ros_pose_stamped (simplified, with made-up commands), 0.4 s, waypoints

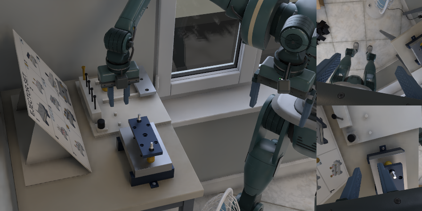R 346 -508 167, 1 1 -100, -76 65 -1, 33. L 385 -35 389, 0 0 -100, 0 -100 0, 110. Base. Camera 1318 185 1171, -66 -38 -65, -53 85 4
right_pose: {position: {x: 0.3460, y: -0.5077, z: 0.1669}, orientation: {x: -0.419, y: 0.908, z: 0.001, w: 0.008}}
right_gripper: {position: 0.0332}
left_pose: {position: {x: 0.3853, y: -0.0346, z: 0.3887}, orientation: {x: 1.000, y: 0.000, z: 0.000, w: 0.000}}
left_gripper: {position: 0.1100}
base: {forward: 0.0000, left: 0.0000, turn_left: 0.000}

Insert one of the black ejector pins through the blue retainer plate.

right_pose: {position: {x: 0.3143, y: -0.6222, z: 0.1463}, orientation: {x: -0.415, y: 0.910, z: 0.000, w: 0.004}}
right_gripper: {position: 0.0242}
left_pose: {position: {x: 0.3856, y: -0.0346, z: 0.3890}, orientation: {x: 1.000, y: 0.000, z: 0.000, w: 0.000}}
